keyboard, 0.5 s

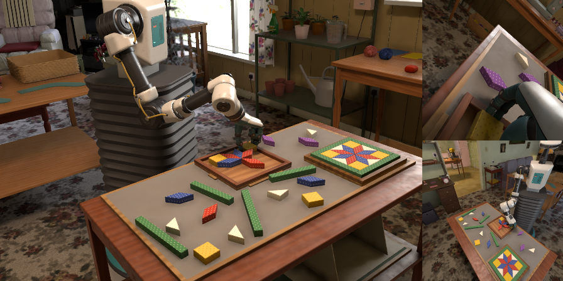R 94 609 1320, 0 100 0, 81 0 59, 41, tips 15 18 124, 23 74 125, 7 74 126, -10 42 56, -22 41 51. Base. Camera 656, -2 41 91, 100 5 0

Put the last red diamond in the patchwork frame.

> a2 r4 w3 k4 j5 z8 thumb 0 -5 0 index 0 6 0 middle 0 6 1 ring 0 -1 2 little 1 -2 3
